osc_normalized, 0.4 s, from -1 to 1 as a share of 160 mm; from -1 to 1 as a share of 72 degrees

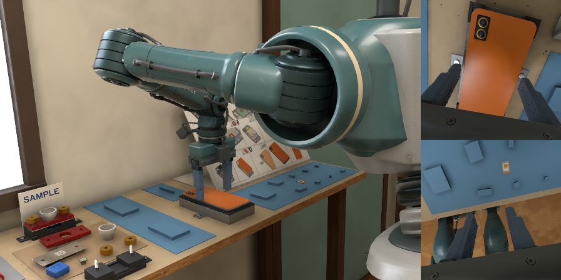R 315 -176 141, 0 0 -100, -1 -100 0, 40. L 402 72 49, 0 0 -100, -1 -100 0, 79. Base. Camera -340 779 415, 71 -67 -23, -69 -72 -4

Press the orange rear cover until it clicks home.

[0.000, 0.000, 0.000, 0.000, 0.000, 0.000, 0.27, -0.015, -0.001, -0.001, 0.000, 0.000, 0.000, -0.44, 0.000, 0.000, 0.000]
